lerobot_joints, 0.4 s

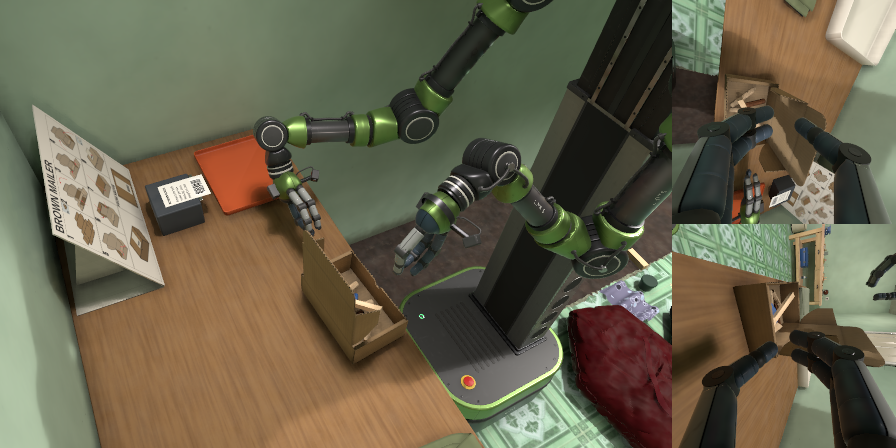R joints 15 22 73 30 -104 -105, 572 -172 112, -7 94 -33, -3 33 94, 13, tips 0 -16 145, 12 15 147, -12 15 147. L joints -30 0 135 -40 -75 -150, 516 103 272, 49 10 -87, 85 18 50, 23, tips 0 21 146, 12 -20 147, -12 -20 147. Torso joints 652. Base. Camera 915 513 1019, -34 -56 -76, -88 46 5
{"right_j1.pos": 15.2, "right_j2.pos": 22.5, "right_j3.pos": 72.7, "right_j4.pos": 29.6, "right_j5.pos": -104.1, "right_j6.pos": -104.7, "right_grip.pos": 11, "right_thumb_x.pos": 0.0, "right_thumb_y.pos": -15.7, "right_thumb_z.pos": 145.5, "right_index_x.pos": 11.5, "right_index_y.pos": 14.6, "right_index_z.pos": 146.7, "right_middle_x.pos": -11.5, "right_middle_y.pos": 14.8, "right_middle_z.pos": 146.6, "left_j1.pos": -29.9, "left_j2.pos": -0.4, "left_j3.pos": 134.9, "left_j4.pos": -40.4, "left_j5.pos": -75.1, "left_j6.pos": -150.2, "left_grip.pos": 18, "left_thumb_x.pos": 0.0, "left_thumb_y.pos": 20.6, "left_thumb_z.pos": 145.7, "left_index_x.pos": 11.5, "left_index_y.pos": -19.5, "left_index_z.pos": 146.8, "left_middle_x.pos": -11.5, "left_middle_y.pos": -19.5, "left_middle_z.pos": 146.6, "t1.pos": 651.6, "forward.pos": 0.0, "left.pos": 0.0, "turn_left.pos": 0.0}

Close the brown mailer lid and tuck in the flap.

{"right_j1.pos": 13.6, "right_j2.pos": 21.5, "right_j3.pos": 71.4, "right_j4.pos": 29.6, "right_j5.pos": -101.3, "right_j6.pos": -104.4, "right_grip.pos": 10, "right_thumb_x.pos": 0.0, "right_thumb_y.pos": -16.2, "right_thumb_z.pos": 144.7, "right_index_x.pos": 11.5, "right_index_y.pos": 14.2, "right_index_z.pos": 146.1, "right_middle_x.pos": -11.5, "right_middle_y.pos": 15.0, "right_middle_z.pos": 146.3, "left_j1.pos": -31.7, "left_j2.pos": 13.4, "left_j3.pos": 121.1, "left_j4.pos": -36.3, "left_j5.pos": -71.3, "left_j6.pos": -153.2, "left_grip.pos": 18, "left_thumb_x.pos": 0.0, "left_thumb_y.pos": 20.4, "left_thumb_z.pos": 145.7, "left_index_x.pos": 11.5, "left_index_y.pos": -20.2, "left_index_z.pos": 146.8, "left_middle_x.pos": -11.5, "left_middle_y.pos": -20.1, "left_middle_z.pos": 146.6, "t1.pos": 651.6, "forward.pos": 0.0, "left.pos": -0.2, "turn_left.pos": 0.0}
